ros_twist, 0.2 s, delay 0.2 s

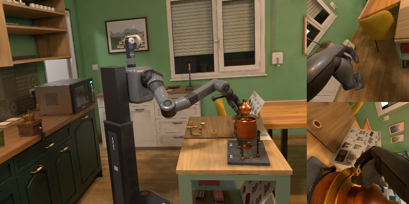R 374 -647 1006, 22 -42 -88, 88 48 0, 26, tips 17 25 123, 25 68 124, 6 68 124, -13 41 62. L 521 351 1057, 0 0 -100, -100 9 0, 17, tips 17 -23 108, 26 -69 109, 6 -44 75, -13 -40 67. Base. Camera -1165 -1654 1464, 63 75 -20, 75 -65 -8

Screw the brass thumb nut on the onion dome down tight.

right_twist: {linear: {x: 0.000, y: 0.000, z: 0.000}, angular: {x: -0.01, y: 0.00, z: -0.02}}
right_gripper: {position: 0.026}
right_thumb: {thumb_x: 0.000, thumb_y: 0.005, thumb_z: 0.000}
right_index: {index_x: 0.000, index_y: -0.008, index_z: 0.000}
right_middle: {middle_x: 0.000, middle_y: -0.005, middle_z: 0.000}
right_ring: {ring_x: 0.000, ring_y: -0.001, ring_z: 0.007}
left_twist: {linear: {x: 0.000, y: 0.000, z: 0.000}, angular: {x: 0.00, y: 0.00, z: 0.00}}
left_gripper: {position: 0.017}
left_thumb: {thumb_x: 0.000, thumb_y: 0.000, thumb_z: 0.000}
left_index: {index_x: 0.000, index_y: 0.000, index_z: 0.000}
left_middle: {middle_x: 0.000, middle_y: 0.000, middle_z: 0.000}
left_ring: {ring_x: 0.000, ring_y: 0.000, ring_z: 0.000}
cmd_vel: {linear: {x: 0.000, y: 0.000}, angular: {z: 0.00}}
